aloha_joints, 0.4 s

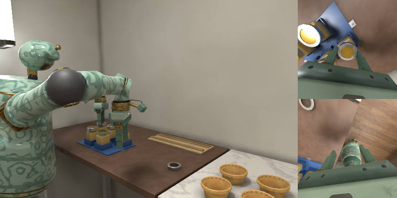R joints 137 59 -118 122 138 -101 116, 420 -266 156, 0 0 -100, -45 -89 0, 72. L joints 90 67 -72 127 134 -122 -100, 401 286 106, 0 0 -100, 38 93 0, 56. Torso joints 270. Base. Camera 262 -1080 435, 30 94 -14, 95 -31 -2
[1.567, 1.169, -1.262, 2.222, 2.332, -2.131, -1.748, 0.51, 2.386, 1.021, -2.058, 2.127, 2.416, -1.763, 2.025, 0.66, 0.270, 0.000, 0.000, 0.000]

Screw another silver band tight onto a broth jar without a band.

[1.476, 1.161, -1.167, 2.222, 2.336, -2.171, -2.422, 0.43, 2.381, 1.021, -2.058, 2.127, 2.411, -1.760, 2.023, 0.66, 0.271, 0.000, 0.000, 0.000]
